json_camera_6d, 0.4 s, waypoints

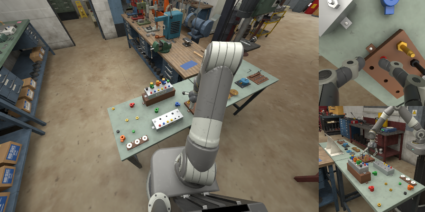R 284 -8 955, 1 56 83, 30 -79 53, 25, tips 0 -25 176, 30 124 157, 0 23 178, -30 124 157. Base. Camera 866, 0 -59 -81
{"arm": {"position": [0.284, -0.008, 0.955], "rotation": [-0.954, -0.244, 0.174, 0.300, -0.791, 0.534], "gripper": 0.025, "thumb": [0.000, -0.025, 0.176], "index": [0.030, 0.124, 0.157], "middle": [0.000, 0.023, 0.178], "ring": [-0.030, 0.124, 0.157]}, "base": [0.000, 0.000, 0.000]}

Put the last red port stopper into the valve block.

{"arm": {"position": [0.318, -0.006, 1.006], "rotation": [-0.935, -0.286, 0.211, 0.355, -0.781, 0.515], "gripper": 0.025, "thumb": [0.000, -0.025, 0.176], "index": [0.030, 0.124, 0.158], "middle": [0.000, 0.023, 0.178], "ring": [-0.030, 0.124, 0.157]}, "base": [0.000, 0.000, 0.000]}
